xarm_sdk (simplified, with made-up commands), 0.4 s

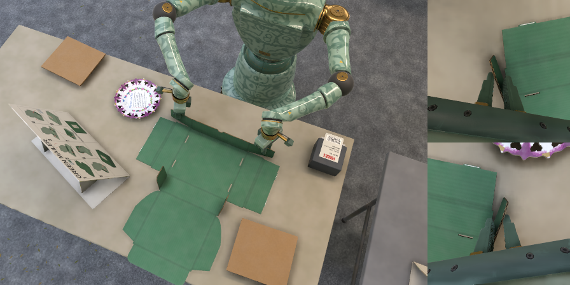R 661 -231 792, 11 -10 -99, -92 -38 -7, 17. L 676 169 792, 11 8 -99, 90 -44 6, 17. Base. Camera 1295 167 2140, -38 -14 -91, -37 93 1
right.set_servo_cartesian([661.2, -230.7, 792.1, -176.1, -7.6, -68.3])
right.set_gripper_position(131)
left.set_servo_cartesian([676.2, 169.2, 791.5, 176.3, -6.6, 64.5])
left.set_gripper_position(131)
base.move(0.0, 0.0, 0.0)

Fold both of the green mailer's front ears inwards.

right.set_servo_cartesian([688.7, -231.8, 796.4, -175.8, -7.6, -68.4])
right.set_gripper_position(51)
left.set_servo_cartesian([703.0, 166.5, 795.8, 176.2, -6.7, 64.5])
left.set_gripper_position(47)
